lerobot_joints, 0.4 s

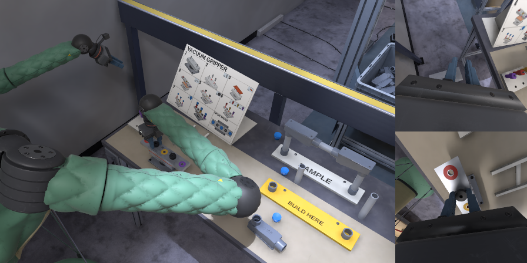R joints 56 50 -76 122 -115 91 2, 604 -177 83, -1 -1 -100, 92 -39 0, 26. L joints 39 41 -40 99 -123 59 -3, 898 222 158, 55 -45 -70, -62 -78 1, 19. Torso joints 745. Camera -143 -794 1153, 60 34 -72, 49 -87 0
{"right_j1.pos": 55.9, "right_j2.pos": 49.6, "right_j3.pos": -76.2, "right_j4.pos": 121.7, "right_j5.pos": -115.2, "right_j6.pos": 90.6, "right_j7.pos": 2.0, "right_grip.pos": 23, "left_j1.pos": 39.5, "left_j2.pos": 41.1, "left_j3.pos": -39.7, "left_j4.pos": 98.7, "left_j5.pos": -122.7, "left_j6.pos": 58.6, "left_j7.pos": -2.5, "left_grip.pos": 18, "t1.pos": 744.6}

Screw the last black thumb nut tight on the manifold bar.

{"right_j1.pos": 50.2, "right_j2.pos": 48.4, "right_j3.pos": -69.4, "right_j4.pos": 121.6, "right_j5.pos": -117.3, "right_j6.pos": 94.4, "right_j7.pos": 51.3, "right_grip.pos": 0, "left_j1.pos": 39.5, "left_j2.pos": 41.1, "left_j3.pos": -39.7, "left_j4.pos": 98.6, "left_j5.pos": -122.7, "left_j6.pos": 58.5, "left_j7.pos": -2.5, "left_grip.pos": 18, "t1.pos": 744.8}
